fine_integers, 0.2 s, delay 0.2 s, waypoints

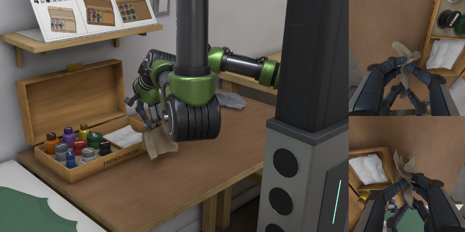R 430 -20 968, 6 15 -99, -100 -6 -7, 0, tips 0 -5 142, 12 6 145, -12 7 145. L 426 59 966, 8 -14 -99, 100 6 7, 0, tips 0 5 141, 12 -9 144, -12 -10 145. Base. Camera -586 820 1527, 70 -60 -39, -65 -76 1
43045,-2037,96788,-21862,20388,857,0,0,-471,14200,1152,643,14534,-1151,717,14508,42567,5866,96650,20505,21719,-698,0,0,471,14055,1152,-854,14407,-1151,-983,14471,0,0,0

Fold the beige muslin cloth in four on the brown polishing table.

43961,-1800,96431,-21884,20402,837,0,0,1605,12911,1151,-1311,13531,-1151,-1180,13512,43476,6219,96382,20522,21771,-782,57,0,-1321,13032,1152,812,13579,-1151,781,13620,5,-44,-1
